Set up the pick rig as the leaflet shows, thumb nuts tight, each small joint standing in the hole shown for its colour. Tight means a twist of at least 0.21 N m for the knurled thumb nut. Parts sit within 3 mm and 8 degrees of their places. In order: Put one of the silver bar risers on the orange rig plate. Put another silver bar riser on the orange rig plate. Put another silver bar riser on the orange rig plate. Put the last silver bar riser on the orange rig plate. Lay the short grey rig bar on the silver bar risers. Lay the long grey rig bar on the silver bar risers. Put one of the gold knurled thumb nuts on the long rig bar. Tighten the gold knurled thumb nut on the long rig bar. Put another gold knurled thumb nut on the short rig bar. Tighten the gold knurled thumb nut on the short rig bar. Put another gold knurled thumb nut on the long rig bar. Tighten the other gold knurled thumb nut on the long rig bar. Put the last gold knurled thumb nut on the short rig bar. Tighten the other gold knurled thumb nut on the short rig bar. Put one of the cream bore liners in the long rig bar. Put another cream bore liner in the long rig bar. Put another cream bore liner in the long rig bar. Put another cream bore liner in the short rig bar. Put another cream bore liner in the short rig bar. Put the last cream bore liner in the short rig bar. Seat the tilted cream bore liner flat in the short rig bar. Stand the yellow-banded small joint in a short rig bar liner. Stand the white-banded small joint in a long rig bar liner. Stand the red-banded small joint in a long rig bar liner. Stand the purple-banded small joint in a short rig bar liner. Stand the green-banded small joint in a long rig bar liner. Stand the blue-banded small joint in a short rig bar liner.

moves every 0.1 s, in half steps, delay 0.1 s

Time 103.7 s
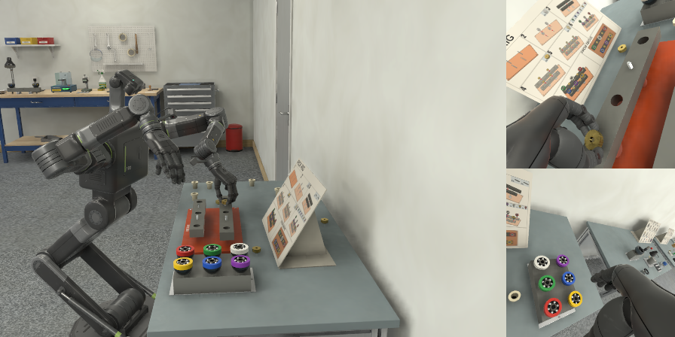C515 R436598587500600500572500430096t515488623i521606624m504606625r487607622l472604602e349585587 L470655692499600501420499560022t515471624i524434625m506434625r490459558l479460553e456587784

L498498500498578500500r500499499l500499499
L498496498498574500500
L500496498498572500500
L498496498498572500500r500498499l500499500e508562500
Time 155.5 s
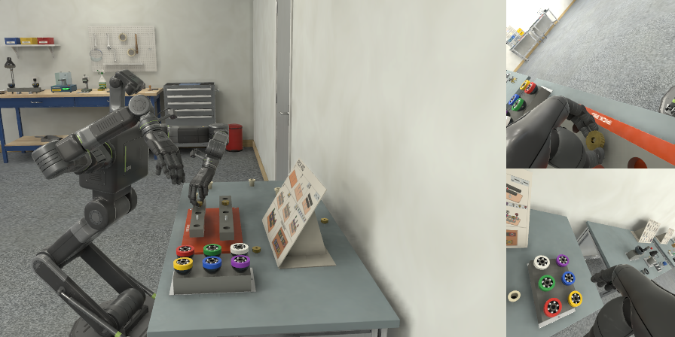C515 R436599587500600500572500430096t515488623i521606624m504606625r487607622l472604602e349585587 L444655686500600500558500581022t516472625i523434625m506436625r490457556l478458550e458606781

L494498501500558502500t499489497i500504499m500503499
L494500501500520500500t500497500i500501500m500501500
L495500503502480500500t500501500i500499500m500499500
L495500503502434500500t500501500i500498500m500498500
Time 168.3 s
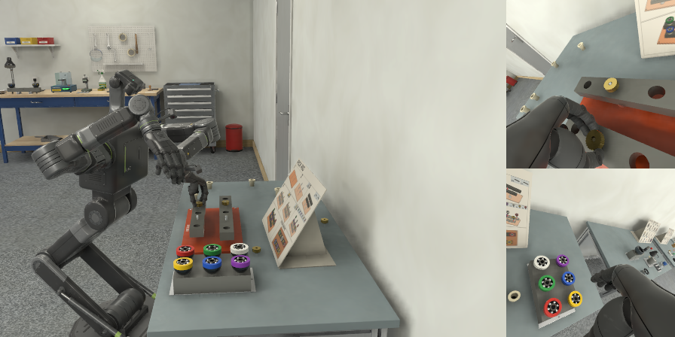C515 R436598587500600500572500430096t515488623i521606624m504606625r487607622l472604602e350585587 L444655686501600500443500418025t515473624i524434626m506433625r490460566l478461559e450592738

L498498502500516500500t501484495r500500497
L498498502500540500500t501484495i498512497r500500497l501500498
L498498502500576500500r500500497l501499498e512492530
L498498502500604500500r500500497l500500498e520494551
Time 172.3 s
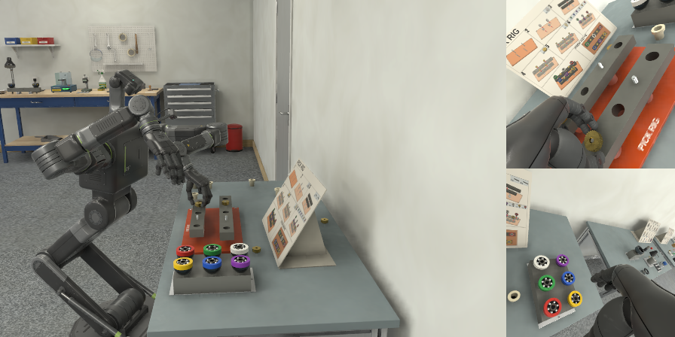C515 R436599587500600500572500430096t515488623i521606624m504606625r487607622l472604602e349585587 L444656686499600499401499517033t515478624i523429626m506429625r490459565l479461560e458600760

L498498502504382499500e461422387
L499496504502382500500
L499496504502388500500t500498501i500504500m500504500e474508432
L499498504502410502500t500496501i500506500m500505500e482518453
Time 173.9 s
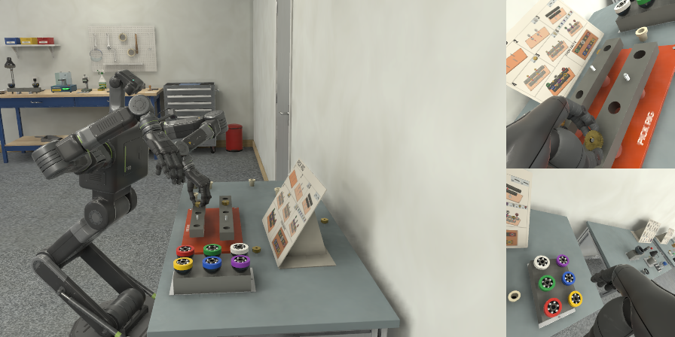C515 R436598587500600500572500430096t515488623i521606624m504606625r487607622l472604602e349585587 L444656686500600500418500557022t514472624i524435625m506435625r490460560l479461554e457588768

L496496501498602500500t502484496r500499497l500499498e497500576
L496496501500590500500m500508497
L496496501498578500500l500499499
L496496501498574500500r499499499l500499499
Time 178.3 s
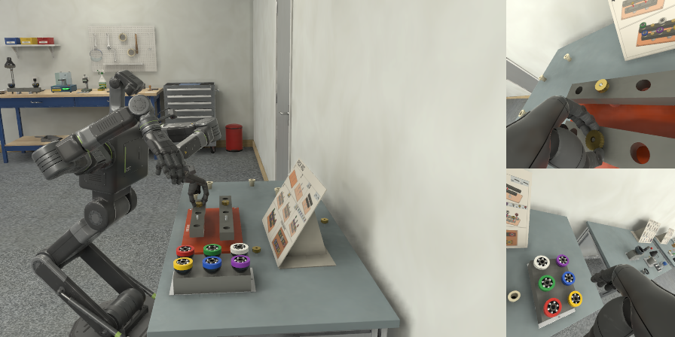C515 R436598587500600500572500430096t515488623i521606624m504606625r487607622l472604602e350585587 L444655686500600500417500445025t516472624i524433626m506432625r490460566l479461559e452592743

L498498502498614500500t502476491i498515495m499513495l501500497
L498498502498616500500t502474490i498516495m499513495r500500497
L498498502500616500500t502472489i498517494m499514495r500500497l501499497e519484598
L498496502500616500500
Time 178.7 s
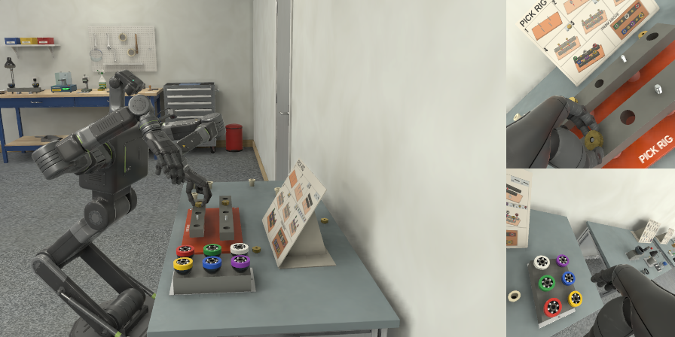C515 R436598587500600500572500430096t515488623i521606624m504606625r487607622l472604602e350585587 L444656686500600500401500514021t516471624i524435625m506434625r490460563l479461557e455589755

L498496502498614500500t501474490i497515495m500513495r500500497e510498612
L498496502498610500500t501476491i497513496m500512495r500500497l500500498
L498496502498602500500t501478492i498511496m501511496l500500498e498500584
L498498502498592500500t500480493m501510496r500499498l500500498
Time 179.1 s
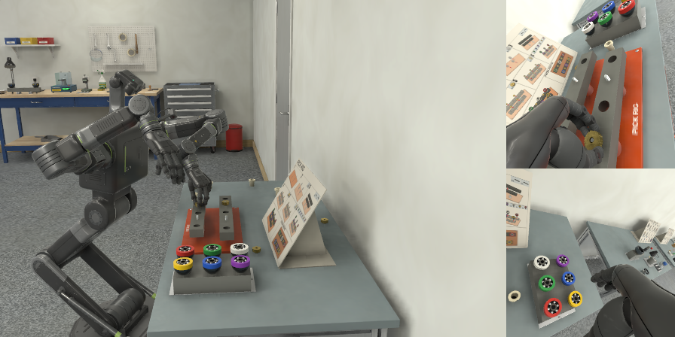C515 R436598587500600500572500430096t515488623i521606624m504606625r487607622l472604602e349585587 L444656686500600501448499585021t516471624i524436625m505434625r490460559l479460553e457588780

L500498502498582500500t500481494i498510497r500499498l500499498
L500496502500574500500t500482494m500509497
L500496502500572500500t501482494i498509497r499499499
L500496500498570500500l500499499e506542501
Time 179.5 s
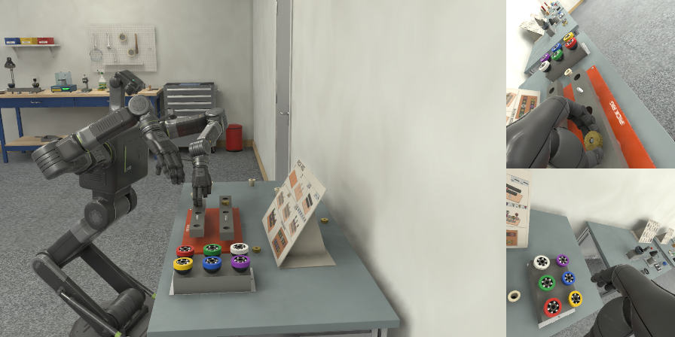C515 R436598587500600500572500430096t515488623i521606624m504606625r487607622l472604602e349585587 L444656686500600501500499600022t515472624i524436625m506434625r490459557l479459551e457588785

L500496500498570500500r500498499e509568496
L500496500498572500500t501478493e509588486
L500496500500586500500t501477492i498510497m500509496e507598462
L498496500500602500500
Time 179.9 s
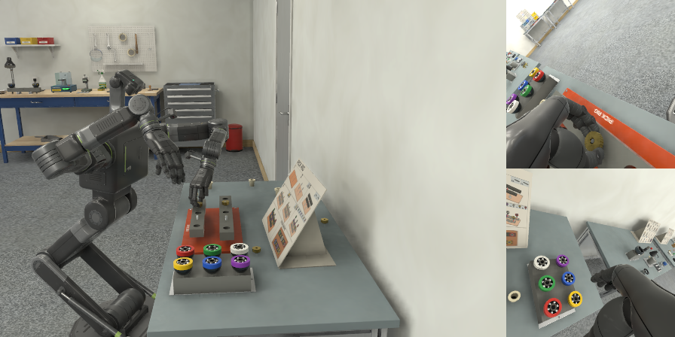C515 R436598587500600500572500430096t515488623i521606624m504606625r487607622l472604602e349585587 L444656686500600500551500586022t516472624i524437625m506435625r490457556l478458551e458605783

L498496500500596502500t500477492r499499500
L498496498500574500500t500480494i498509497m500508497
L498496498500536500500t499492498i499504499m500503499r500500499
L496496501500498500500t499500500i500499500m500499500r501501500
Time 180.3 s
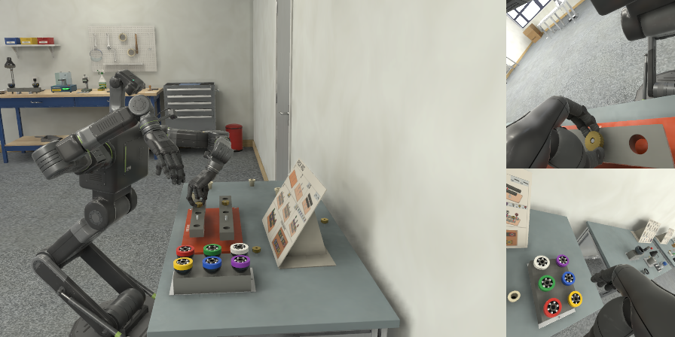C515 R436599587500600500572500430096t515488623i521606624m504606625r487607622l472604602e349585587 L444656686500600500586500551022t517473624i524436625m506435624r490457556l478458550e458611773

L498498500500450500500t499501500m500498500
L498498500502410498500t499501500i500498500m500497500e500478569
L498498502502400500500t500500499i500498500m500497500e498454572
L497496505498408500500t500502499i500496500m500497500
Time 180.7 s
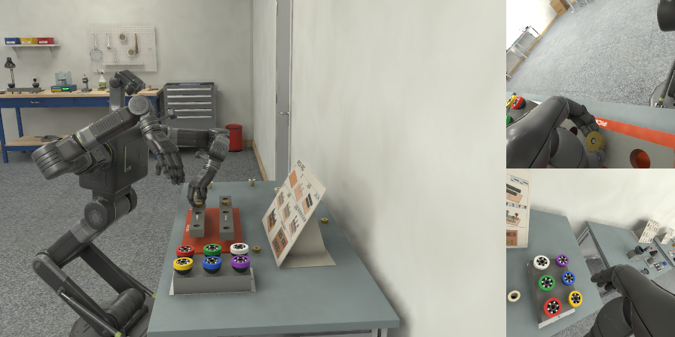C515 R436598587500600501572500430096t515488623i521606624m504606625r487607622l472604602e349585587 L444656686500600501558499581027t516476624i524435625m506433625r491458556l478458550e458609779

L497498505498416500500i500497500e495446536
L496498503500420500500t500501500
L498498502500422500500i500498500m500499500r499501502l500501503e499486504
L498500502500420500500t499500501m500499501r499501506l501503504
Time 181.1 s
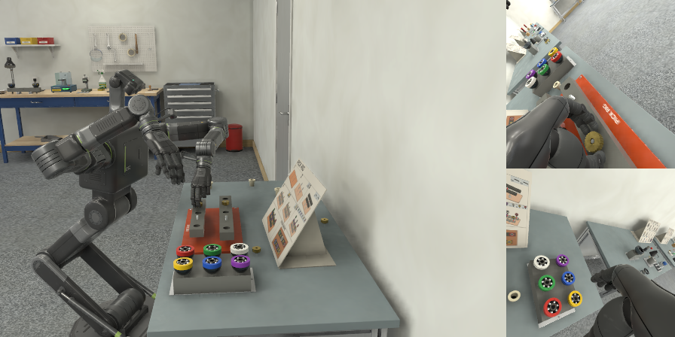C515 R436598587500600500572500430096t515488623i521606624m504606625r487607622l472604602e349585587 L444655686500600501503499600031t516477624i524431625m506431625r491458556l478458550e458598787

L500500502500414500500r499501505l501502506
L500496500500410498500l500501503
L498496500500402498500r500500502l500500502
L498496500500394500500r500500502l500500502
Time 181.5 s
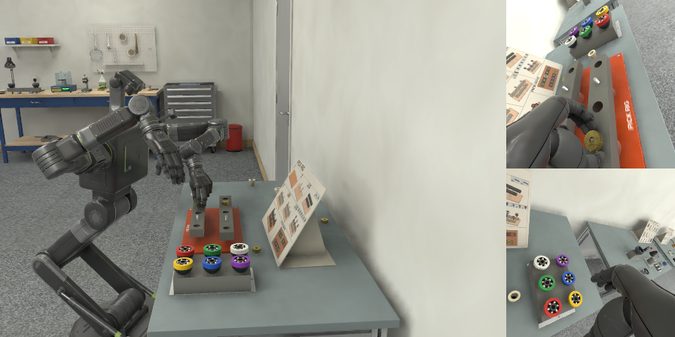C515 R436598587500600500572500430096t515488623i521606624m504606625r487607622l472604602e349585587 L444656686499600500437500578033t515477625i524430625m506430626r490459562l478461556e459600779

L498498500500386500500l501501502
L500498502502382500500r500500502l500500502e491504382
L498498502502382500500r500500502l500500502e481470382
L498498502502384500500e467434384
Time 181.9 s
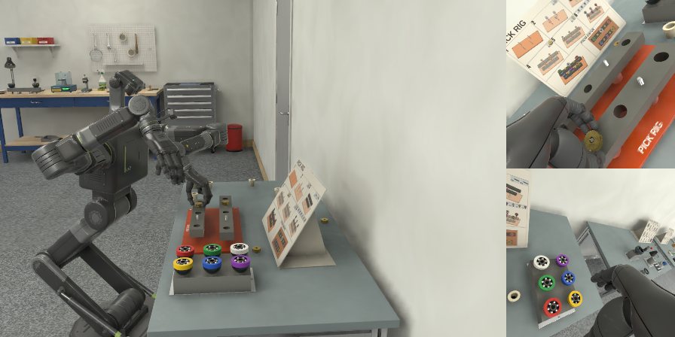C515 R436599587500600500572500430096t515488623i521606624m504606625r487607622l472604602e349585587 L444656686499600499402499518033t515477625i524430625m506430626r490459564l478461558e458601763

L498496502504384497500e466452401
L499496504504382499500r500501501e469496416
L499498504502396502500t500494500i499505500m500506500e475508438
L499498504502418500500t500488500i499511500m500511500e482498459
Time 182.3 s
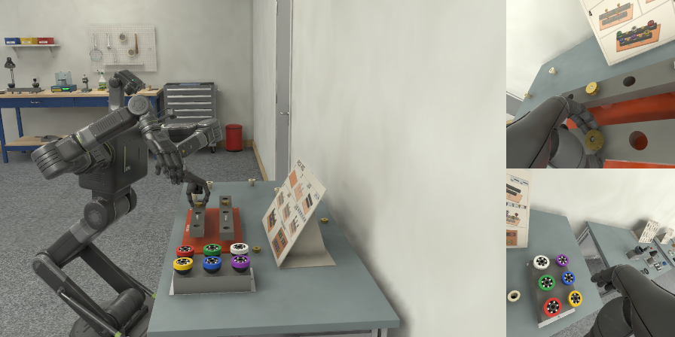C515 R435598587500600500572500430096t515488623i521606624m504606625r487607622l472604602e349585587 L444655686500600499420500439032t515477625i524430625m506430626r490460566l478461559e452594744

L498498502500450500500t500495499i499502500m500503499e486492472
L496498503500478500500t501488496i499504498m500505497r500500498l501499498
Lt503476491i498509496m500510494r500500497
L496498503500500500500t504471488i498514495m499513494l501499497
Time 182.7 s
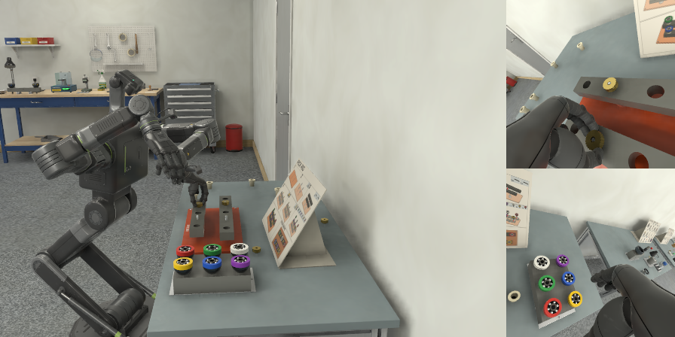C515 R436598587500600500572500430096t515488623i521606624m504606625r487607622l472604602e350585587 L444656686501600500443500418022t515471624i524433625m506434625r490460564l479460558e450593738

Lr500500497
L498496502500506500500t503471489i498516495m499515494r500500497l500500498
L499496504500516500500l500500498
L499496504500544500500t502472489r500500497l500500498
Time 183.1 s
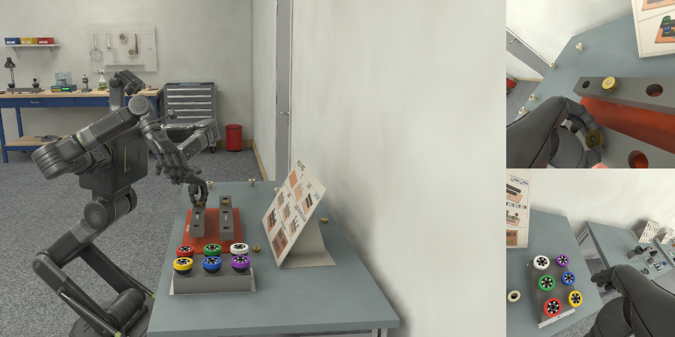C515 R436598587500600500572500430096t515488623i521606624m504606625r487607622l472604602e349585587 L444656686501600500439500421021t516470624i524434625m505435624r490460561l479460555e450593738

L498498502500580500500l500499498e515494534
L500498502500604500500
L500496502498614500500r500499498l500499498
L500496502500616500500
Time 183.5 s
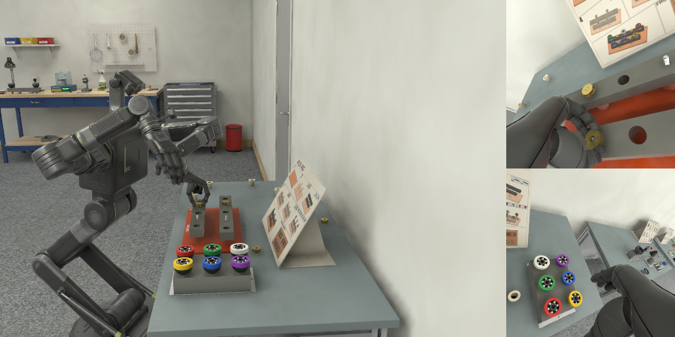C515 R436598587500600500572500430096t515488623i521606624m504606625r487607622l472604602e350585587 L444656686500600500406500466020t516470624i524434625m505435625r490460559l478459553e452591745

L498498500500616500500
L498496500500616500500t501471488m501513495r500499498l500499499e517488605
L498496500498616500500
L498496500498612500500
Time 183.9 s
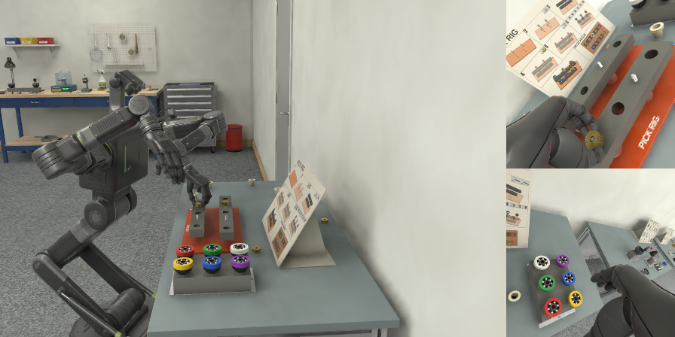C515 R436598587500600500572500430096t515488623i521606624m504606625r487607622l472604602e350585587 L444656686500600500412500547021t515470624i524435625m505435625r490459557l478458552e457588764

L498496500498604500500m500514494r500498499e499502586
L498498500500596500500
L496498501500586500500
L496496501498576502500
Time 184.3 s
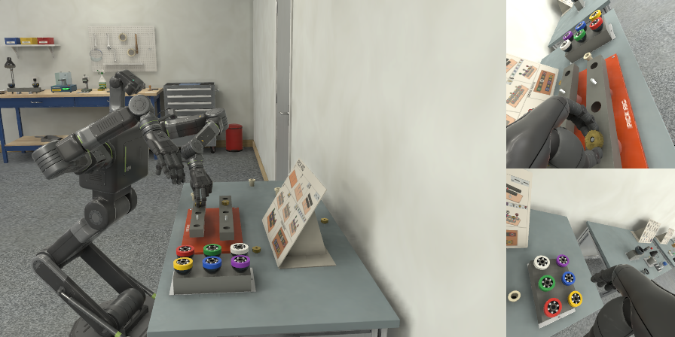C515 R436598587500600500572500430096t515488623i521606624m504606625r487607622l472604602e349585587 L444656686500600501472499596021t514471624i524435625m506435625r490457556l478458551e457588784

L498496500498572502500
L498496498498570500500
L498496498498570500500t505470488e509562496
L496496499498570500500e510586490
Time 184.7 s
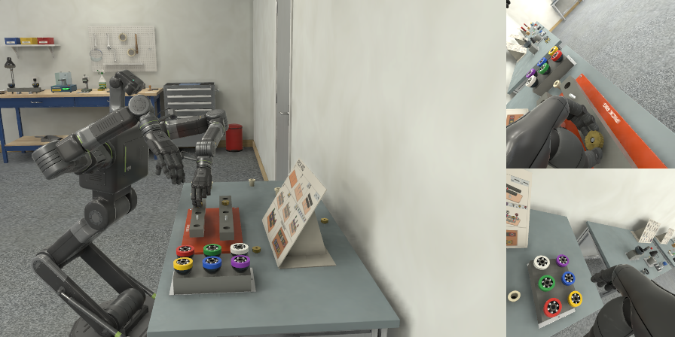C515 R436598587500600500572500430096t515488623i521606624m504606625r487607622l472604602e349586587 L444656686500600501521499598021t514471624i524436625m506436625r490457556l478458551e457593786

L496496499498582500500e509602472
L496496501500598500500
L494496501500600502500
L494496499500584502500
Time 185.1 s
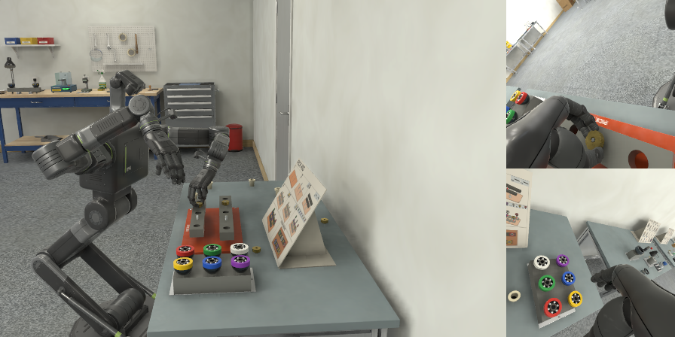C515 R436598587500600500572500430096t515488623i521606624m504606625r487607622l472604602e349586587 L444656686500600500569500572021t516471624i524435625m506436625r490457556l478458551e459607780

L494496501500548500500t501484495i499507498m500506498
L494498501500508500500t499500500i500499500m500499500
L494498501502464500500t499501500
L495498503502422500500t499500500i500498500m500498500
